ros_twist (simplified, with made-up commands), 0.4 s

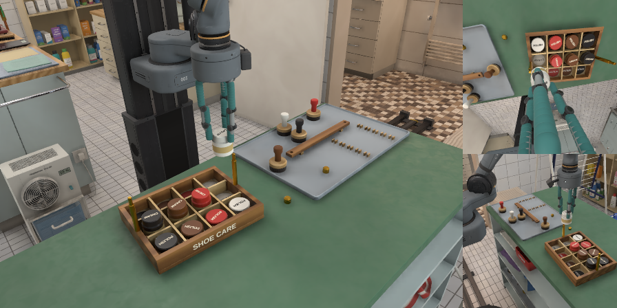R 512 -162 202, -1 1 -100, 55 -84 -2, 43. Base. Camera 1102 -609 602, -66 53 -53, 65 76 -5

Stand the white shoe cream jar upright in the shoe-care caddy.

twist: {linear: {x: 0.001, y: -0.020, z: -0.192}, angular: {x: -0.01, y: -0.01, z: 0.02}}
gripper: {position: 0.040}
cmd_vel: {linear: {x: 0.000, y: 0.000}, angular: {z: 0.000}}
